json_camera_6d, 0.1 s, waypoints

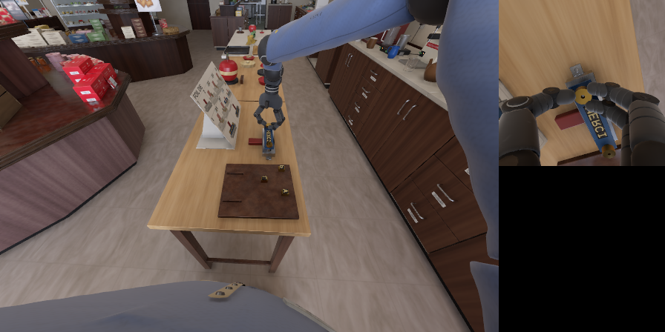R 97 -206 861, 0 68 74, 88 35 -32, 16, tips 0 -21 158, 15 17 160, -15 17 159. Camera 1369, 0 -67 -74
{"arm": {"position": [0.097, -0.206, 0.861], "rotation": [0.481, -0.645, 0.594, 0.877, 0.354, -0.325], "gripper": 0.016, "thumb": [0.000, -0.021, 0.158], "index": [0.015, 0.017, 0.160], "middle": [-0.015, 0.017, 0.159]}}

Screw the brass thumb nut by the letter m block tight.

{"arm": {"position": [0.096, -0.205, 0.860], "rotation": [0.913, -0.301, 0.274, 0.407, 0.671, -0.620], "gripper": 0.001, "thumb": [0.000, -0.011, 0.154], "index": [0.015, 0.008, 0.156], "middle": [-0.015, 0.009, 0.156]}}
